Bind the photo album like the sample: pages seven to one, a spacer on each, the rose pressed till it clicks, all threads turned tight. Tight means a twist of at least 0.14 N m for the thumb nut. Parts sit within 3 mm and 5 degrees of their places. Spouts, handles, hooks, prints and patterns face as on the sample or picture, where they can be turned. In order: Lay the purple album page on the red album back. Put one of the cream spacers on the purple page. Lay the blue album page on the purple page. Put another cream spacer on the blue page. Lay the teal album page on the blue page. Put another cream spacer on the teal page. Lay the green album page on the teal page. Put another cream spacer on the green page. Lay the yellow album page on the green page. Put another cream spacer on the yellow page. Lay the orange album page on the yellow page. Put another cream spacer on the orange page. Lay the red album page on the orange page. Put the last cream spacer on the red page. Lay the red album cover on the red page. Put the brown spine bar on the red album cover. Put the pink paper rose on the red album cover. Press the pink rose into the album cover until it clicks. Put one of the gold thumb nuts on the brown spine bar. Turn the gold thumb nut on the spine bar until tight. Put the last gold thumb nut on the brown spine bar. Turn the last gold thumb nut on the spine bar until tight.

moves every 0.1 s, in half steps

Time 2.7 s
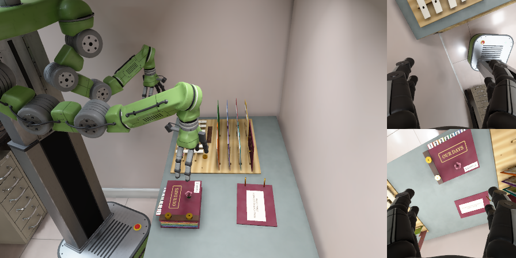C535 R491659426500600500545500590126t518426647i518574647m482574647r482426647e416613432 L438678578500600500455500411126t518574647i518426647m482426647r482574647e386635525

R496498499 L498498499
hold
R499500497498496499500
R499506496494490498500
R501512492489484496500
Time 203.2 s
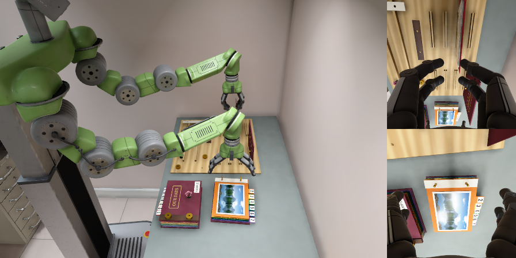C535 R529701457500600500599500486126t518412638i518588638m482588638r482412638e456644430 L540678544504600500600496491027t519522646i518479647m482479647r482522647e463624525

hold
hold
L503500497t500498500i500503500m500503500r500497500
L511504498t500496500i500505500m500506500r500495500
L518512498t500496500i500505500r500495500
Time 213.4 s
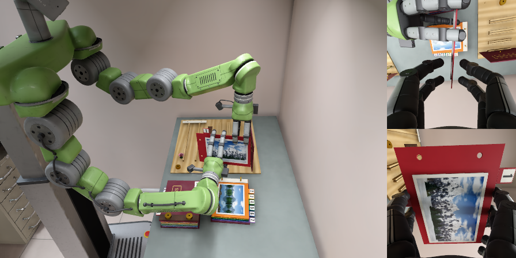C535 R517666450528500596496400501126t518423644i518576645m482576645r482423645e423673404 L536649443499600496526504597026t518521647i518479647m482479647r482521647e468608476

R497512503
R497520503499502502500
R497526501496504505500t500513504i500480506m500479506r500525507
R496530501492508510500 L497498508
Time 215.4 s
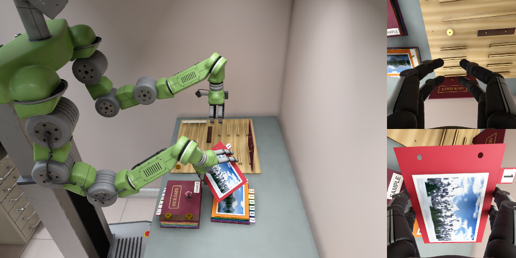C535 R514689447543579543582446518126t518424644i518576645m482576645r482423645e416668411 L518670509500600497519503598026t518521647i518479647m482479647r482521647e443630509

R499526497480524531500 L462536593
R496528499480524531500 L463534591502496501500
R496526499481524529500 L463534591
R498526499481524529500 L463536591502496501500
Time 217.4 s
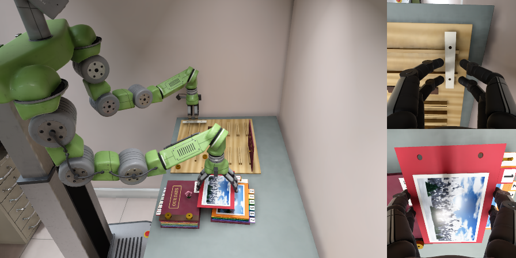C535 R513710445500600500599500486126t518424645i518576645m482577645r482424645e440656422 L489712584500600500509500600027t518521647i518479647m482479647r482521647e429650535

hold
hold
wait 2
R498498495 L500496494
hold
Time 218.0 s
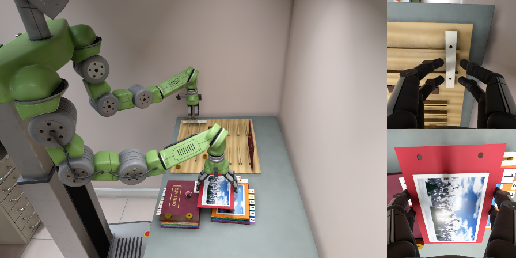C535 R513710445500600500599500486126t518424645i518576645m482577645r482424645e439656422 L490712583500600500509500600027t518521647i518479647m482479647r482521647e429650535

hold
L499498497
hold
R501498498
R508498496
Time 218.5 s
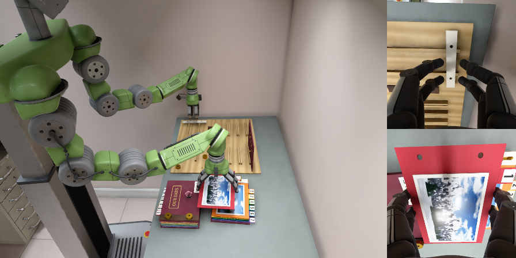C535 R513710445500600500599500486126t518424645i518576645m482577645r482424645e440656422 L490712583500600500509500600027t518521647i518479647m482479647r482521647e429650535

R519500494
R533500491500502500500
R545502488
R547504487500500500500
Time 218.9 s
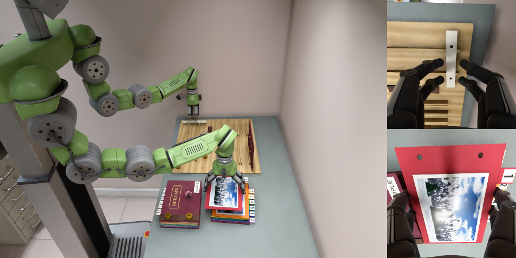C535 R522711443499600500599501486126t518424645i518576645m482577645r482424645e446654422 L490712583500600500509500600027t518521647i518479647m482479647r482521647e429650535

R540506489
R524506492 L497502497
R508504496 L497508497
R501504498 L496514499
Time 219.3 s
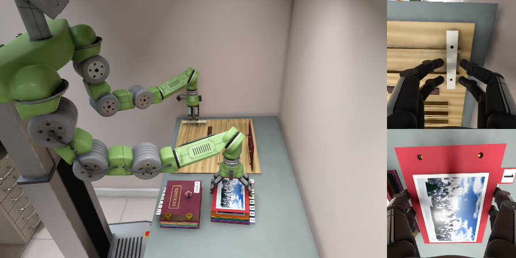C535 R527713442499600500599501486126t518424645i518576645m482577645r482424645e452651423 L490714583500600500509500600027t518521647i518479647m482479647r482521647e429650535

R499504497 L498518499
R497506497 L497522497
R498508499 L499522497
R498510499 L499516497
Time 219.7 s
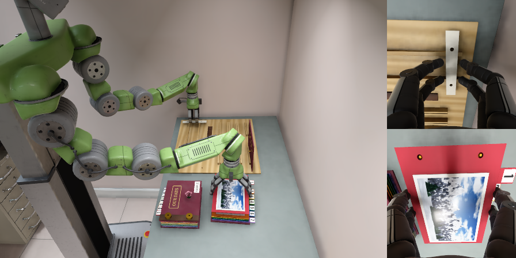C535 R527715442500600500599500486126t518424645i518576645m482577645r482424645e452652423 L490719583500600500509500600027t518521647i518479647m482479647r482521647e429652535

R498508499 L499508497
R497508497
R497508497 L496498499
R499506497
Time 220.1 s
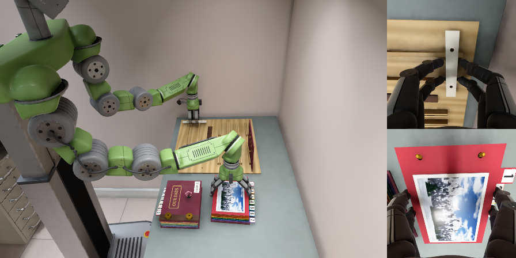C535 R526717442500600500599500486126t518424645i518576645m482577645r482424645e452653422 L490719583500600500509500600027t518521647i518479647m482479647r482521647e429653535

hold
L499498497
R496498499
Rt500511503i500483505m500483505r500522506 Lt500498500i500502500m500502500r500498500
Rt500505502i500493503m500493503r500509504 Lt500495500i500506500m500506500r500495500
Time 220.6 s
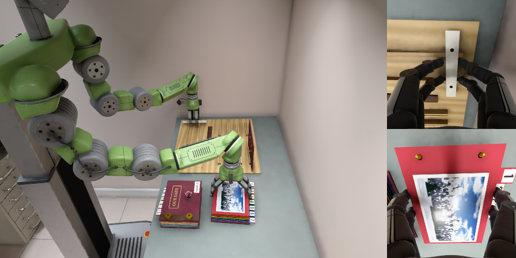C535 R526717442500600500599500486126t518424645i518577645m482577645r482424645e452653423 L490719583500600500509500600026t518521647i518479647m482479647r482521647e429653535

Rt500499500i500501500m500501500r500499500 Lt500495500
Ri500501500m500501500r500499499 Lt500495500i500506500m500506500r500495500
Rt500498499i500501499m500501499r500498498 Lt500495500i500506500m500506500r500495500
Rt500498499i500501499m500501499 Lt500499500i500502500m500502500r500499500
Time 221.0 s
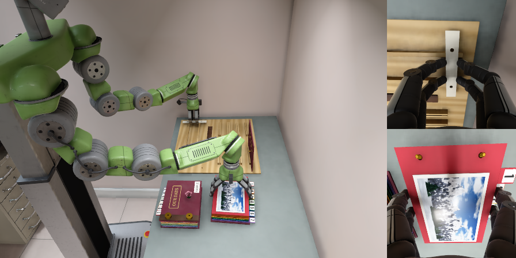C535 R526717442500600500599500486126t518422644i518579644m482579644r482422644e452653423 L490719583500600500509500600016t518516647i518484647m482484647r482517647e429653535

Rt500495497i500504497m500504497r500495497 Lt500496498i500507497m500506497r500494497
Rt500490493i500511492m500510493r500489493 Lt500494497i500510495m500509495r500491496
Ri500510493m500508494r500491494 Li500509496m500509496
Ri500506496m500505496r500494496 Li500507498m500507498
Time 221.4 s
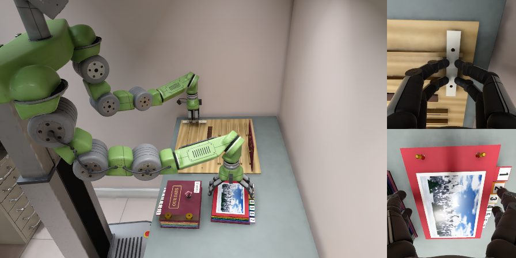C535 R526717442500600500599500486126t518413639i518587638m482586639r482414639e452653423 L490719583500600500509500600007t518511645i518488645m482488645r482514645e429653535

Rt500498499i500501500m500502499r500498499 Lt500497499i500507497m500508497r500492497
hold
Rt500501501
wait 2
R498492499
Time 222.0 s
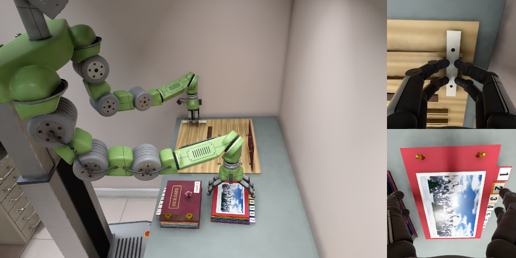C535 R526717442500600500599500486126t518412638i518588638m482588638r482412638e452653423 L490719583500600500509500600007t518511645i518489645m482488645r482514645e429653535

R499484497
R496474494 L498496499
R491466488 L498490499
R483462477 L500474494
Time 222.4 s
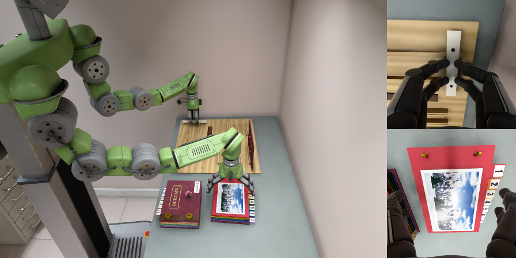C535 R526712441500600500599500486126t518412638i518588638m482588638r482412638e451652422 L490718583500600500509500600007t518512645i518489645m482488645r482514646e429652535

R473464458 L501458485
R460470441 L505450468
R448478426 L511448453
R442486418 L518460432
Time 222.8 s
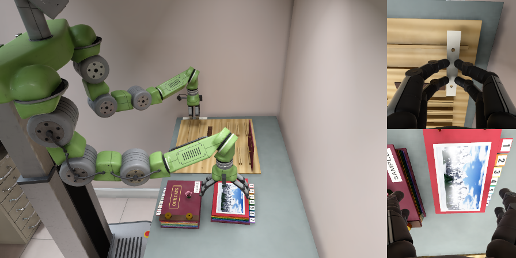C535 R518705429500600500599500486126t518412638i518588638m482588638r482412638e442654416 L491709577500600501509499600007t518512645i518489645m482488645r482514646e428650532

R444488414 L524472415
R444490414 L527484406
R444490414 L527494401498502499500
R447490422 L528500399
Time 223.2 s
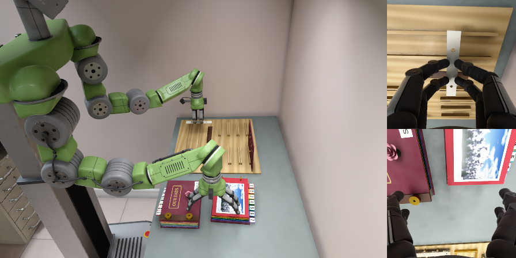C535 R506703411500600500599500486126t518412638i518588638m482588638r482412638e430656409 L497705557500600501509499600007t518512645i518489645m482488645r482514646e428651524

R453490434 L528500398
R466494452 L526500397
R477496468 L528500399499502502500
R489498483 L530498400
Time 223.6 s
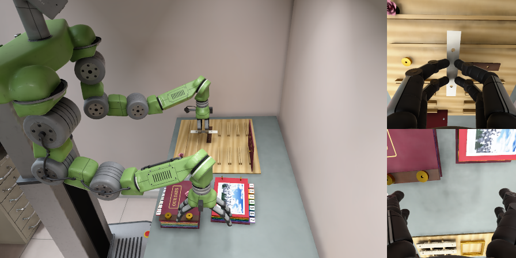C535 R498701400500600500599500486126t518412638i518588638m482588638r482412638e423657407 L504705535500600501510499599007t518512645i518489645m482488645r482514646e429652516

R496498494 L528498399498502499500
L528498399
L528498399
L528498399498502499500
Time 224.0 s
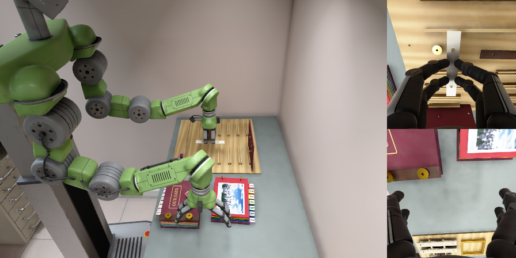C535 R498701399500600500599500486126t518412638i518588638m482588638r482412638e423656406 L510705512499600501511499599007t518512645i518489645m482488645r482514646e434652509

L528498399
L528498399
L528498399
L528498399499502497500
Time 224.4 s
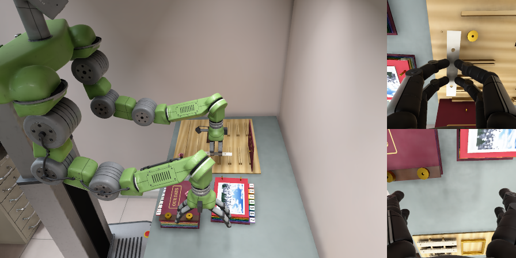C535 R498701399500600500599500486126t518412638i518588638m482588638r482412638e423657406 L517705490499600500512500599007t518512645i518489645m482488645r482514646e441651501

L527498401
L527498401
L527498401498502499500
L524498411
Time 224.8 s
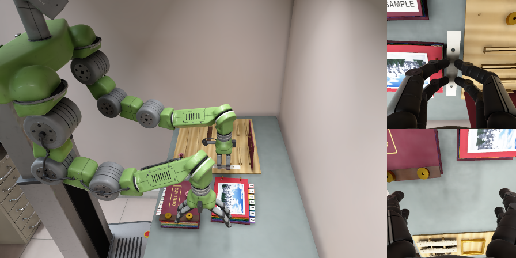C535 R498701399500600500599500486126t518412638i518588638m482588638r482412638e423657406 L523705467499600501513500599007t518512645i518489645m482488645r482514646e450647490

Re503502499 L521498423e534464459
L516498444
R497498501 L508496465
L504498484
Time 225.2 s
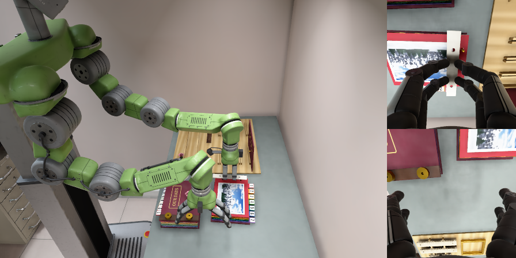C535 R498701399500600500599500486126t518412638i518588638m482588638r482412638e423657406 L527705454499600500513500599007t518512645i518489645m482488645r482514646e455641483

hold
hold
hold
hold
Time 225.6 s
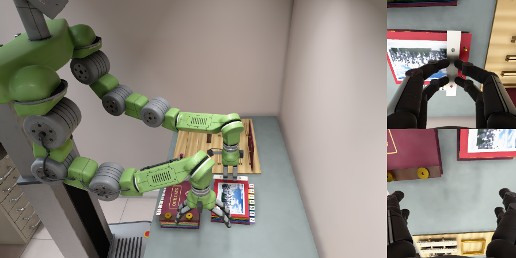C535 R498701399500600500599500486126t518412638i518588638m482588638r482412638e423657406 L527705453500600500513500599007t518512645i518489645m482488645r482514646e455641482

hold
L497498503
R499498504 L498498506
hold
L497500503
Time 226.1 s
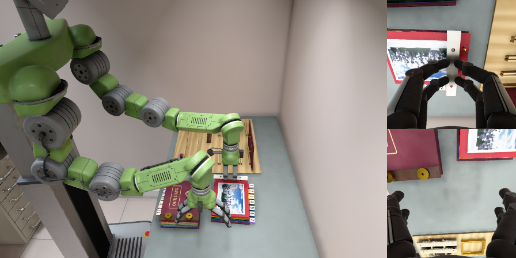C535 R498701399500600500599500486126t518412638i518588638m482588638r482412638e423657407 L527705454500600500514500599007t518512645i518489645m482488645r482514646e455641483

hold
hold
L499500508
L503502516
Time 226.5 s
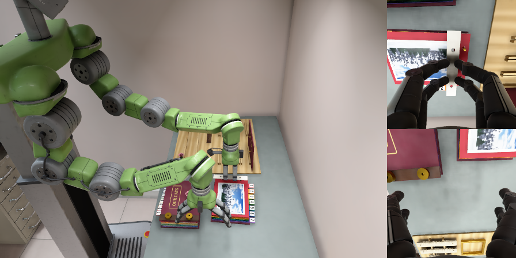C535 R498701399500600500599500486126t518412638i518588638m482588638r482412638e423657407 L527705454500600500514500599007t518512645i518489645m482488645r482514646e455641483

L503504520501500498500
L503506520
L503508520
L502508518
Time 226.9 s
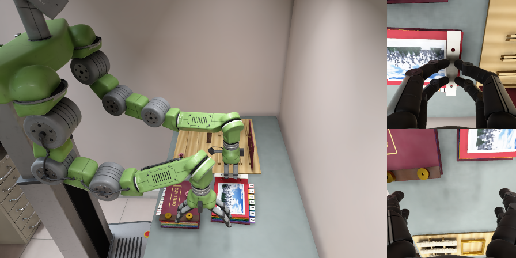C535 R498701399500600500599500486126t518412638i518588638m482588638r482412638e423657407 L529707458501600500513500599007t518512645i518489645m482488645r482514646e455642485

L500506511
L500504506
L499504504501498498500
L497506501
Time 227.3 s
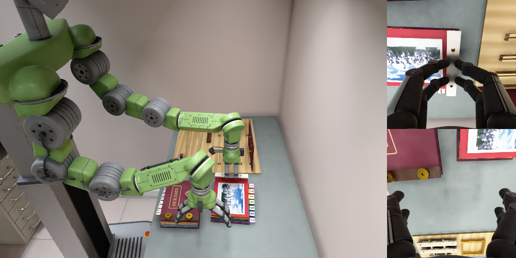C535 R498701399500600500599500486126t518412638i518588638m482588638r482412638e423657407 L529709460501600500513500599007t518512645i518489645m482488645r482514646e455643486

L497508501
L497508501
L497512501
L497514501
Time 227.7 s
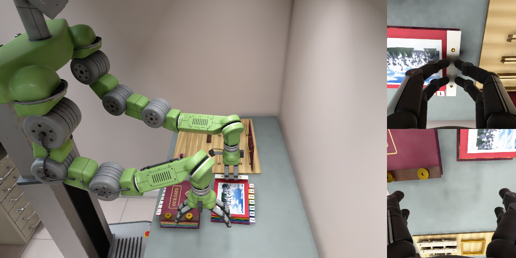C535 R498701399500600500599500486126t518412638i518588638m482588638r482412638e423657407 L529711460501600501513499599007t518512645i518489645m482488645r482514646e455643486

L497514501
L497514501
hold
hold
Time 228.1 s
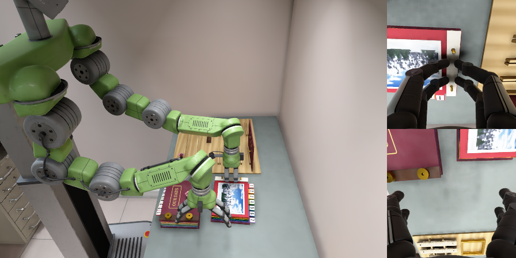C535 R498701399500600500599500486126t518412638i518588638m482588638r482412638e423657407 L529714460501600501513499599007t518512645i518489645m482488645r482514646e456644485

hold
Rt500495496i500506496m500505496r500495496 Lt500498499i500505498m500506498r500493498
Lt500503500i500499499m500500499r500499499
Lt500508501i500492501m500493501r500505501
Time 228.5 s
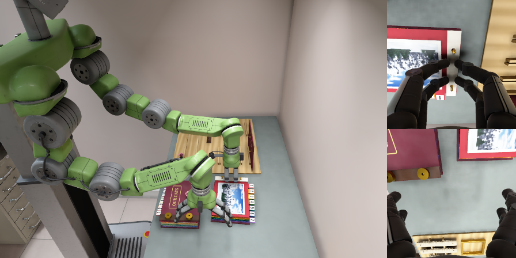C535 R498701399500600500599500486126t518408635i518592635m482592635r482408635e423657407 L529714460501600500513499599008t518513645i518489645m482488645r482514646e456644485

Ri500502498 Lt500509502i500490502m500490502r500507501
Li500490502m500490502r500508501
Li500495501m500494501
Lm500498500r500502500
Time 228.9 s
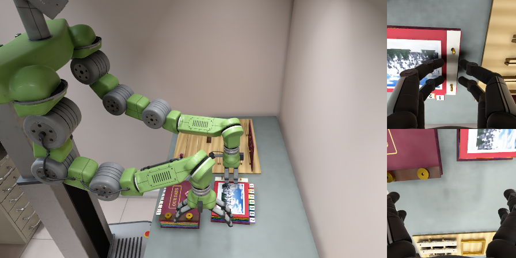C535 R498701399500600500599500486126t518407634i518593634m482593634r482408634e423657407 L529714460501600501513499599026t518521647i518479647m482479647r482522647e456644485

Lt500501500
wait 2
R500498506 L497494503
R505498517 L499488504500502500500
R514498533 L501474509502508501500
R525500549 L503458520502516501500
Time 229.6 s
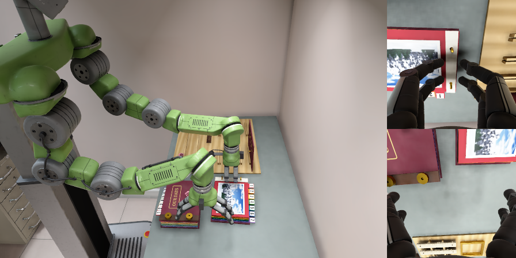C535 R499701403500600500599500486126t518407634i518593634m482593634r482408634e425656407 L529711460501600501515499599026t518522647i518479647m482479647r482522647e456643486

R534498565 L507446534502526501500
R539498580 L511436551503538499500
R543498588 L514430562504548499500
R543498592 L517428570505554498500
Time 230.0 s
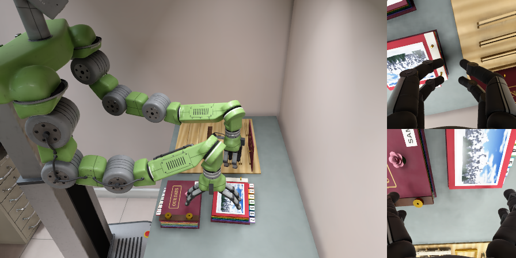C535 R508701419499600499599501486126t518407634i518593634m482593634r482408634e433653412 L532698471502600503542497591026t518522647i518479647m482479647r482522647e456638490

R544498590 L518426574505558498500
R545498588 L518428574505560498500
R545496588e553486540 L519434577505560498500
R545498588 L520444581505560498500
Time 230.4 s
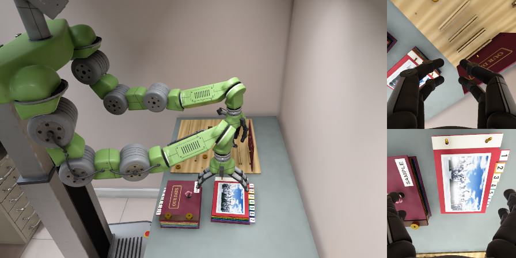C535 R519701438499600499599501486126t518407634i518593634m482593634r482408634e445649420 L537683487506600504577493564026t518522647i518479647m482479647r482522647e457631497

R540498583 L521454588503560497500
R534496572 L522468593504560495500
R525498554 L524480594502558494500
R517498536e517488512 L528486593502556494500e524492547
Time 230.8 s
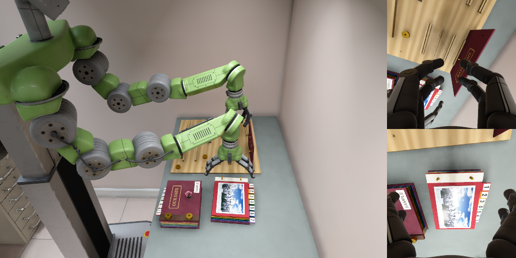C535 R527701454499600499599501486126t518407634i518593634m482593634r482408634e454644429 L543676507511599502596489524026t518522647i518479647m482479647r482522647e459625507

R508498518 L530490581502550494500
R504496506 L531496562501540496500
R500496500 L527498542501526496500
L520504520501514498500
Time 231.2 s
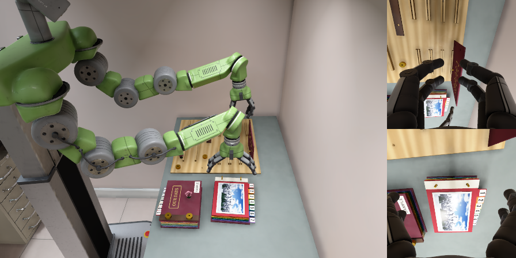C535 R528701457499600500599500486126t518407634i518593634m482593634r482408634e456643430 L550675522513599499599487494026t518522647i518479647m482479647r482522647e465622515

L512502507
hold
L496498499501500498500
hold
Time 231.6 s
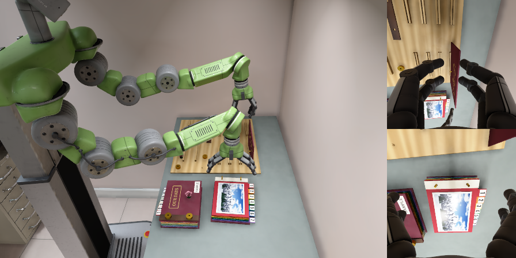C535 R528701457500600500599500486126t518407634i518593634m482593634r482408634e456643430 L552675523514599498599486492026t518522647i518479647m482479647r482522647e466620515

hold
hold
L499498497
R498500495 L498500495
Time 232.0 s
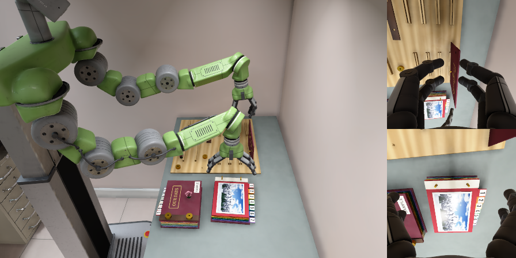C535 R528701457500600500599500486126t518407634i518593634m482593634r482408634e456643430 L552675523514599498599486491026t518522647i518479647m482479647r482522647e466621515

hold
hold
hold
L505500498t500494500i500505500m500505500r500495500
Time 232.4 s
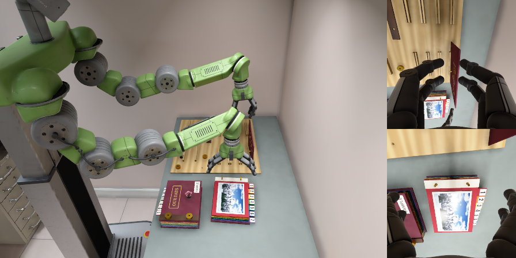C535 R528701457500600500599500486126t518407634i518593634m482593634r482408634e456643430 L552676522514599498599486492026t518522647i518479647m482479647r482522647e466621515

L511504498
L517510495t500494500i500505500m500505500r500495500
L518520496t500497499i500503499m500503499r500497499
L518530496t500494498i500509497m500509497r500492497
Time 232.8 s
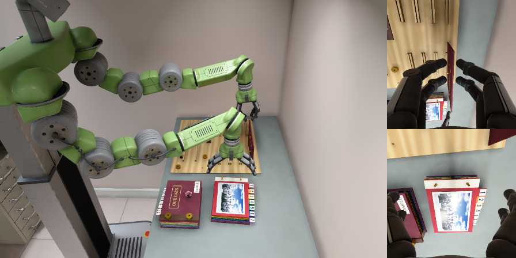C535 R528701457500600500599500486126t518407634i518593634m482593634r482408634e456643430 L557680522513599498599486492014t518515646i518484646m482484646r482516646e470619515

L512536496501498498500t501500500i500501500m500501500r500498500
L505536498t500501501
L498532499t500503501
L496524499
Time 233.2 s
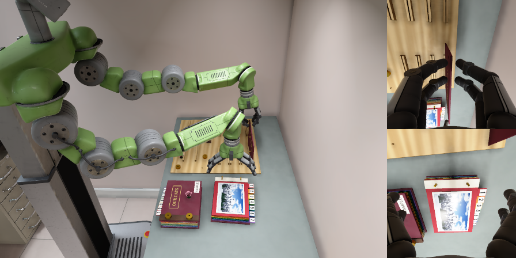C535 R528701457500600500599500486126t518407634i518593634m482593634r482408634e456643430 L558688522514599499599486492013t518515647i518485646m482485646r482514646e472621515

L494516498
hold
hold
hold
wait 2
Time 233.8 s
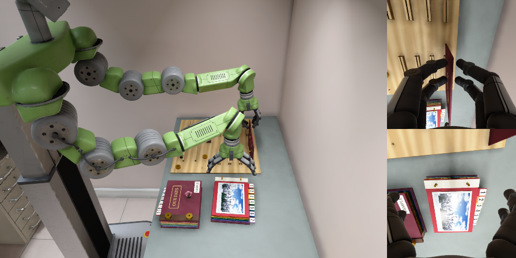C535 R528701457500600500599500486126t518407634i518593634m482593634r482408634e456643430 L558689522514599499599486492014t518515647i518485646m482485647r482514646e472622515

L494496500
hold
hold
hold
R497494497502498494500 Lt500495500i500505500m500505500r500496500
